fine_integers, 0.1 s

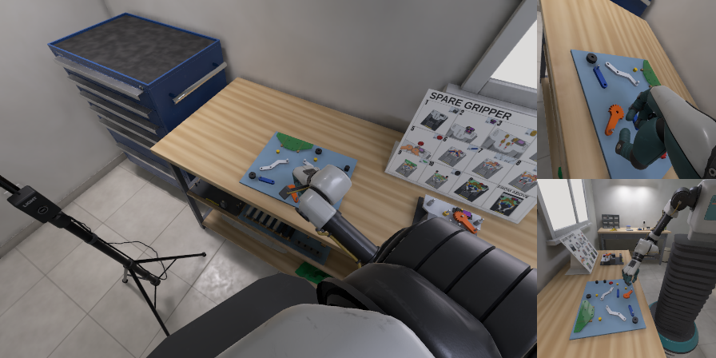R 360 -345 865, 4 -1 -100, 96 -28 4, 5, tips 18 33 106, 18 62 108, 6 44 74, -9 40 66, -22 39 60. Base. Head -31 53. Camera 58 -44 1494, 51 -31 -80, -52 -85 0
36031,-34495,86471,24914,18607,375,499,1782,3287,10610,1805,6200,10779,639,4373,7372,-949,4027,6588,-2152,3920,5967,0,0,0,-5478,9221

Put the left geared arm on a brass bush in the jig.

36081,-34441,86168,24906,18605,370,499,1788,3266,10614,1798,6123,10754,633,4376,7364,-950,4032,6563,-2139,3930,5968,1,-1,-3,-5466,9219
